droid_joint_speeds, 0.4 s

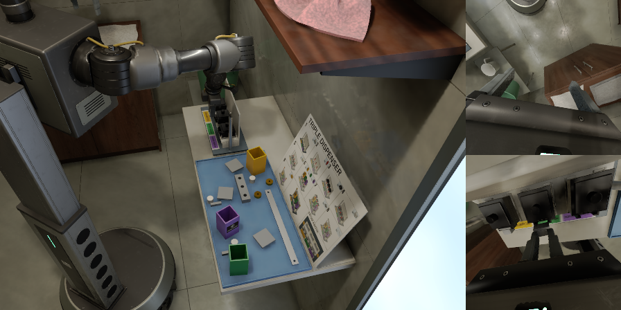R joints 80 33 -115 86 -52 -4 12, 538 -252 948, 5 13 -99, -75 -65 -12, 19. L joints 125 36 -126 98 -72 25 147, 539 329 1261, 0 0 -100, 0 100 0, 110. Torso joints 935. Camera -493 -888 1941, 62 32 -72, 47 -88 1

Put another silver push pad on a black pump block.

[-0.02, 0.00, -0.01, -0.04, 0.02, 0.01, -0.03, 0.92, 0.00, 0.00, 0.00, 0.00, 0.00, 0.00, 0.00, 0.00, 0.000]
